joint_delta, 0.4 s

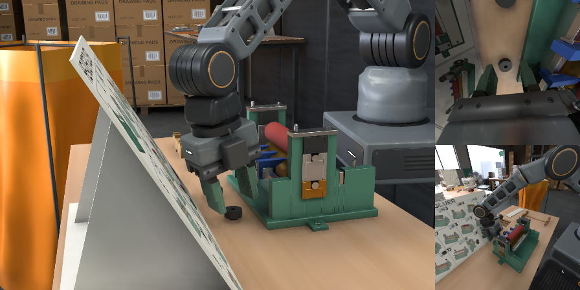R joints -43 51 76 4 65 105, 433 363 37, -19 -8 -98, -89 -42 21, 44. Torso joints 462. Base. Camera 490 1069 297, -5 -97 -25, -100 6 -3

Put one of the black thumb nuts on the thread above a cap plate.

R500518498501483499500 B500500500
